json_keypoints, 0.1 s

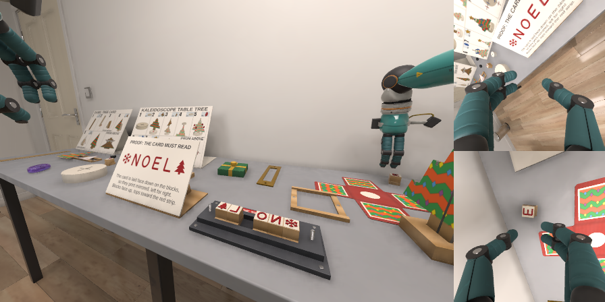R 536 -618 79, 7 -18 -98, -65 74 -18, 38, tips 0 -28 146, 12 27 147, -12 27 147. L 487 222 231, 55 -3 -84, -83 -13 -54, 40, tips 0 29 146, 12 -28 147, -12 -28 146. Base. Camera 189 -20 205, 96 -21 -21, -21 -98 0
{"right": {"points": [528.6, -596.4, 196.6, 555.2, -639.6, 84.1, 517.7, -597.2, 73.7], "thumb": [0.0, -27.9, 145.6], "index": [11.5, 26.7, 147.1], "middle": [-11.5, 26.8, 147.0]}, "left": {"points": [421.1, 224.8, 331.4, 461.4, 217.9, 214.6, 511.6, 225.7, 247.1], "thumb": [0.0, 29.5, 145.6], "index": [11.5, -28.3, 146.7], "middle": [-11.5, -27.7, 146.4]}, "base": [0.0, 0.0, 0.000]}

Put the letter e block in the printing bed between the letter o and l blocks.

{"right": {"points": [531.7, -621.0, 192.1, 545.4, -664.3, 77.3, 511.5, -618.2, 70.3], "thumb": [0.0, -28.1, 145.6], "index": [11.5, 26.6, 147.2], "middle": [-11.5, 26.8, 147.1]}, "left": {"points": [421.2, 225.0, 331.3, 461.3, 218.0, 214.4, 512.0, 225.8, 247.1], "thumb": [0.0, 29.3, 144.7], "index": [11.5, -28.6, 146.7], "middle": [-11.5, -28.4, 146.3]}, "base": [0.1, 0.2, 0.000]}
